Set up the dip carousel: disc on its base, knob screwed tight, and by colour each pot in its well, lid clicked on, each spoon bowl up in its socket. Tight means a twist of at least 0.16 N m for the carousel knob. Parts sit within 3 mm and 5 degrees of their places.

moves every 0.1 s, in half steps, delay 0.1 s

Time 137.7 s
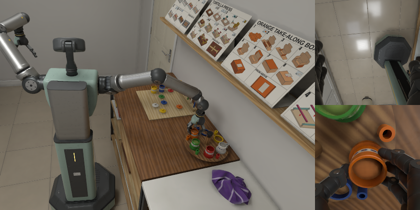C534 R592747539498600500404498528048t500467645i523524647m500533646r477521646e516648544 L266688648500600500599500516126t500576645i523426647m500426647r477426647e277619574

R484498459498460500500
R488498459498462502500
R490498459498462502500
R492498457498462500500
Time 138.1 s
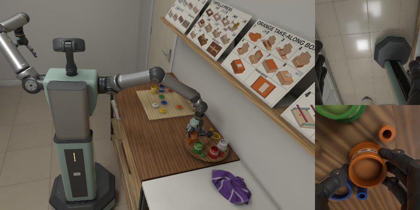C534 R590747532498600499400498499048t500467645i523524647m500533646r477521646e515645543 L266688648500600500599499516126t500576645i523426647m500426647r477426647e277619574

R496498456500462500500
R498498456500462500500
R500498458498462500500
R504498457498462500500
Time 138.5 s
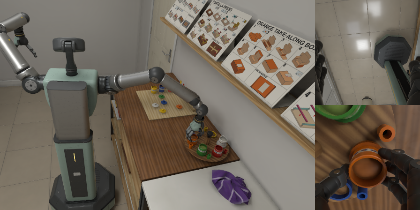C534 R589747525498600499405498470048t500467645i523524647m500533646r477521646e514645542 L266688648501600500599499516126t500576645i523426647m500426647r477426647e277619574

R508498457498462500500
R510498457498462500500
R512498459498462498500
R516498460498462498500
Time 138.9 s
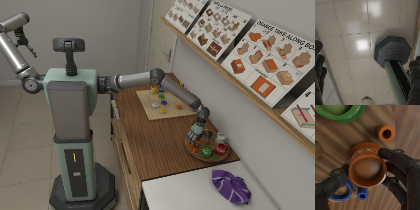C534 R590747517498600499417497444048t500467645i523524647m500533646r477521646e516648542 L266688648501600500599499516126t500576645i523426647m500426647r477426647e277619574

R517498462498462500500
R517500466498466500500
R516498472498474500500
R508498481498484498500
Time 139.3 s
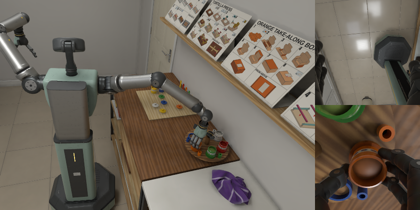C534 R594747511498600498436497424048t500467645i523524647m500533646r477521646e518653541 L266688648501600500599499516126t500576645i523426647m500426647r477426647e277619574

R501498492
hold
hold
Rt500517496i500491498m500492499r500493498
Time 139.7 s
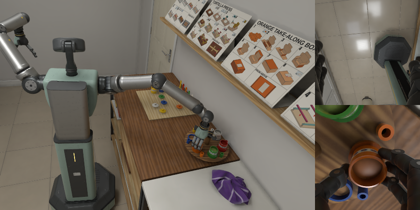C534 R595748509499600497441497419048t500467645i523525647m500533646r477521646e518654541 L266688648500600500599500516126t500576645i523426647m500426647r477426647e277619574

Rt500506499i500497499m500497499r500497499
Rt500499500i500501500m500501500r500501500
R500496496
R500492496i500501500m500501500r500501500
R498486498t500500499i500501500m500501500r500501500
R498464498t500498500i500503500m500503500r500503500
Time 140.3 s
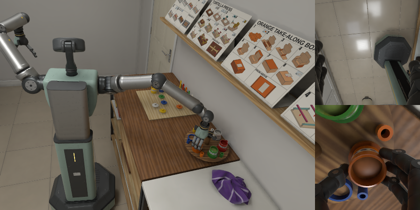C534 R595747509499600497441497419052t500465645i523526647m500534646r477523646e518654541 L266688648500600500599500516126t500576645i523426647m500426647r477426647e277619574

R496444502t500493500i500508500m500506500r500510500
R493450513t500489500i500514499m500509500r500518499
R487466531502498502500t500499500i500505500m500501500r500509500
R479480560502494502500t500499500i500504500m500501500r500506500
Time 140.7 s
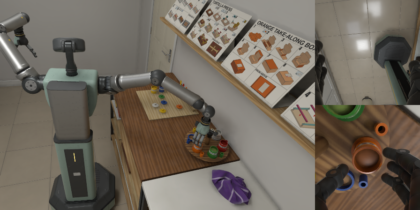C534 R595738510499600497441497419063t500459645i523534647m500540647r477532647e516649543 L266688648500600500599500516126t500576645i523426647m500426647r477426647e277619574

R476486583500492500500t500497500i500504500m500504500r500504500
R471492595500492500500i500505500m500504500r500505500
R467494599502492500500t500498500m500502500
R467496599502492500500r500502500
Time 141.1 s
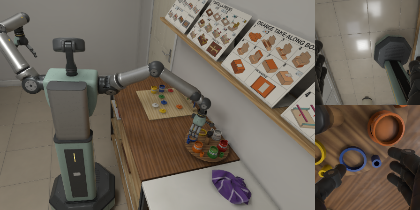C534 R590735527499600497445496417069t500457645i523540647m500543647r477540646e512638551 L266688648500600500599500516126t500576645i523426647m500426647r477426647e277619574

R467496599502492502500t500501500m500498500
R467498599502492502500
R469498599500492500500e479474534
R469500597500492500500
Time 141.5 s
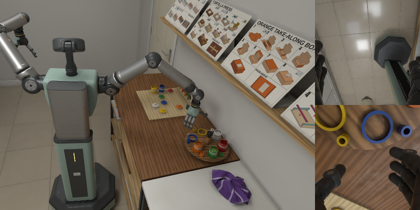C534 R583735549499600497450497413068t500456645i523541647m500542647r477541646e507629561 L266688648500600500599500516126t500576645i523426647m500426647r477426647e277619574

R467498599502490502500
R467498597502490502500
R469498597502492500500
R469498597502492500500
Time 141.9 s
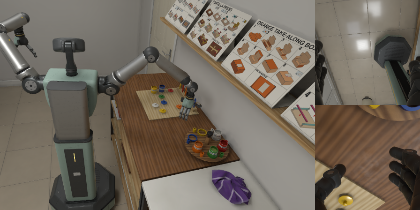C534 R576735571499600497457497410068t500457645i523541647m500542647r477541646e503625569 L266688648500600500599500516126t500576645i523426647m500426647r477426647e277619574

R467498597502492502500
R467498599500492500500
R467498599500492500500
R469498597502492500500
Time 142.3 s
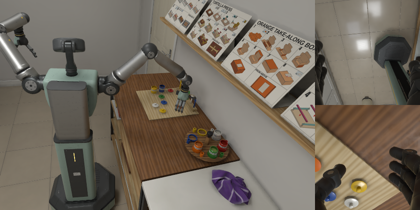C534 R570735594499600497462497407068t500457645i523541647m500542647r477541646e500623577 L266688648500600500599500516126t500576645i523426647m500426647r477426647e277619574

R467500597502492502500
R467498597502492502500
R469498599502492500500
R469498599502492500500
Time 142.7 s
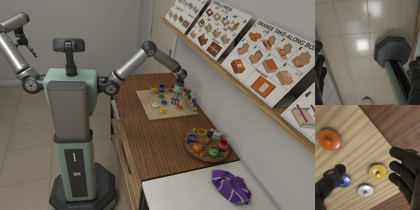C534 R563735616498600497468497405068t500457645i523541647m500542647r477541646e499623585 L266688648500600500599500516126t500576645i523426647m500426647r477426647e277619574

R467498599500490500500
R467498597500490500500
R467498599502492500500
R467498599502492500500
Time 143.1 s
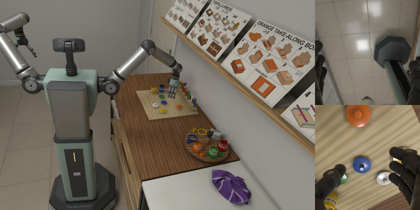C534 R557735638499600497475497403068t500457645i523541647m500542647r477541646e498625596 L266688648500600500599500516126t500576645i523426647m500426647r477426647e277619574

R469498597502492502500
R467498597502492502500
R467498599502492500500
R467500599502492500500
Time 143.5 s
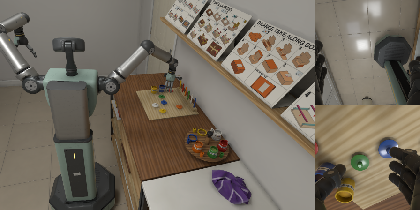C534 R550735660498600497480497402068t500457645i523541647m500542647r477541646e496630607 L266688648500600500599500516126t500576645i523426647m500426647r477426647e277619574

R469504595502492500500
R470510593502492500500
R472516585500492500500
R477522560500494500500
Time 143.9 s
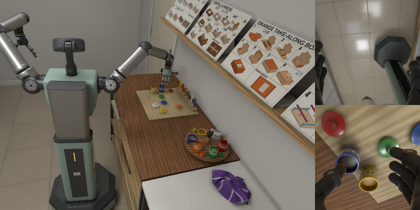C534 R544736682499600498486497401068t500457645i523541647m500542647r477541646e493638621 L266688648500600500599499516126t500576645i523426647m500426647r477426647e277619574

R487524535502496500500
R495514513
hold
R500498496
